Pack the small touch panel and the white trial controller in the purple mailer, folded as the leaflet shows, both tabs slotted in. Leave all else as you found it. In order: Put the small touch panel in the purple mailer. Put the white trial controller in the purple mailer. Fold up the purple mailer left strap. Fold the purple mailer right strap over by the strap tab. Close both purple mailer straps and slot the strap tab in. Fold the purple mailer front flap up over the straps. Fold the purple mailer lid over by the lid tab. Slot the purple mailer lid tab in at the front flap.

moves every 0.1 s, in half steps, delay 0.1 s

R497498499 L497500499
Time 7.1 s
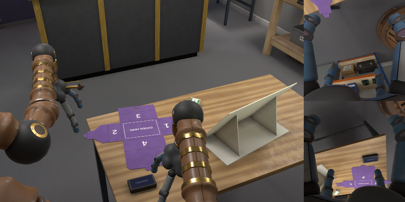C537 R523699400500600500422500563195t500390679i609500679m500609679r391500679e518634295 L405698484500600500578500437196t500610679i610500679m500390679r390500679e422635381

Li503500499r497500499
Li513500495r487500495
Li523500489r477500489
Li525500486r471500483
Li523500484r477500484
Li515500488r485500489
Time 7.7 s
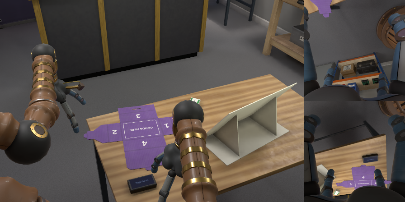C537 R523699400500600500422500563195t500390679i609500679m500609679r391500679e518634295 L405698484500600500578500437196t500610679i633500668m500390679r365500666e422635381

Li510500492r492500494
hold
hold
Ri503500499r497500499
Ri513500494r487500494 Lr499500499
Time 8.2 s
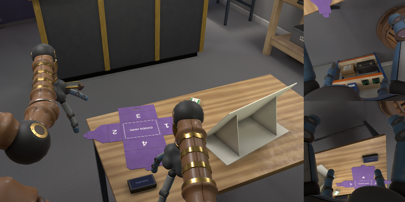C537 R523699400500600500422500563195t500390679i609500679m500609679r391500679e518634295 L405698484500600500578500437196t500610679i646500657m500390679r355500659e422635381

Ri523500489r477500489
Ri526500486r474500486
Ri522500486r478500486
Ri516500488r484500488
hold
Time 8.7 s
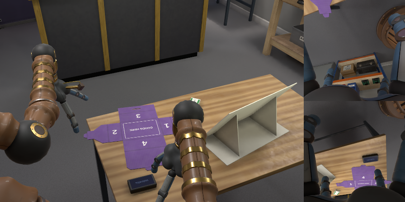C537 R523699400500600500422500563195t500390679i639500664m500609679r361500664e518634295 L405698484500600500578500437196t500610679i646500657m500390679r356500659e422635381

hold
R500496500t500501500 L498498501500504500500t500499500m500501500
R520490503500508500500t500506500m500494500 L503498501500522500500t500494500m500506500
R546484508500516500500t500511500m500489500 L508498503502544499500t500488500m500512500
R571478512500524500500t500512500m500489500 L513498506502564499500t500488500m500512500
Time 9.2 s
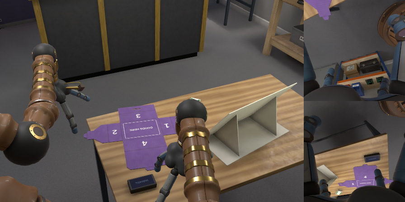C537 R527697400500600500425500566192t500394679i646500658m500606679r354500658e519634296 L406698484500600500570500428192t500606679i646500657m500394679r356500659e421636381

R589472515499530498500t500509500m500489500 L515498505503578501500t500491500m500511500
R598468516501532497500t500506500m500489500 L517498506503586501500t500494500m500511500
R596468515502532499500t500505500m500489500 L520498507503590501500t500496500m500511500e462528508
R597468514502532499500t500505500m500489500 L520496507503592501500t500495500m500511500e465524509
R596468515501532497500t500507500m500489500 L520496507503594503500t500493500m500511500e464524512
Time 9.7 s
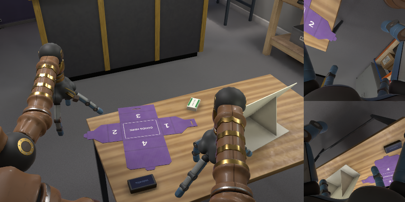C537 R552690404499600500447500585161t500408679i646500658m500588679r354500658e524626302 L412698486499600503498503400161t500592679i646500657m500412679r356500659e411645381

R596468515501532497500t500507500m500489500 L519498506501594504500t500492500m500511500e463522514
R594468516501532497500t500508500m500490500 L519498506501592504500t500492500m500512500e466518517
R578472513501526497500t500508500m500496500 L518498508501592504500t500492500m500512500e470514518
R557480509501518497500t500508500m500497500 L520498507501592504500t500492500m500512500e473512519
R529488504500510496500t500508500 L520496507502592506500t500492500m500512500e477510517
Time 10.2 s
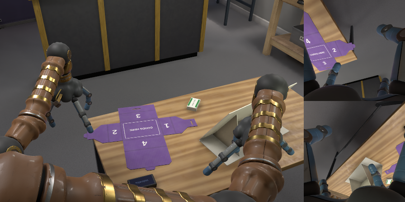C537 R577683408499600500472500596137t500419679i646500658m500575679r354500658e531615313 L418697489498600506420502439132t500581679i646500657m500429679r356500659e401651384

Rt500499500m500494500 L519496506502592506500t500492500m500512500e479508519
R496498500499500498500t500508499i496500503m500479497r504500503 L519496506502594506500t500492500m500512500e481504518
R495498498t500500499i500500499m500500499r500500499 L518496508502594506500t500490500m500512500e486502518
Rt500503500i501500499m500505500r499500499 L521496509501592508500t500489500m500513500
L520498507502592510500t500488500m500513496
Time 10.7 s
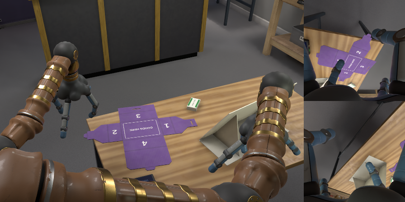C537 R579682408500600500475500597119t500426678i643500659m500565678r357500659e531612315 L424696491498600509403496524101t500567679i646500657m500446679r356500659e394653388

L520498507501592508500t500488500m500506500
L519498506501592508500t500487500m500504497e494498517
L519496506501592508500t500487499m500502497e498496518
L519494506499592509500t500495498m500502499e500494522
L517496506493592509500t500493497i497500502m500512494r500500499e505488530
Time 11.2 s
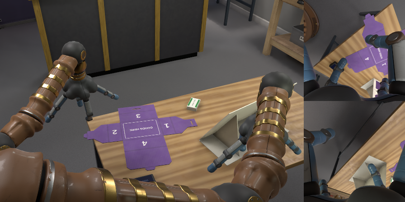C537 R579682408500600500475500597128t500426679i646500657m500573679r354500657e531612315 L430696493497599511459489590072t500548679i646500657m500457675r356500659e391654392

L517496506488588509500t500498500i499500500m500501499r498500498e512482538
L511496507487568505500t500494499m500502499r498500498
L505496502488548502500t500497497i502500498m500495501r497500497
L504496500490538502500i501500500r495500496e496490534
L504496500492530501500t500500498e473496542
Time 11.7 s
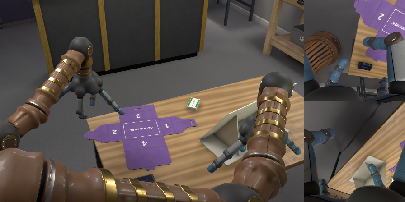C537 R580682409500600500475500597128t500426679i646500657m500573679r354500657e531612315 L435695494496600503524498597063t500542675i645500657m500460674r358500661e392651400

L499498503493524498500i500500501r496500496e458498548
L498500501493520498500r499500499e456496549
L500500500493518498500e456494549
L500498500493520498500e457490550
L500498500493520498500i501500499e456486553
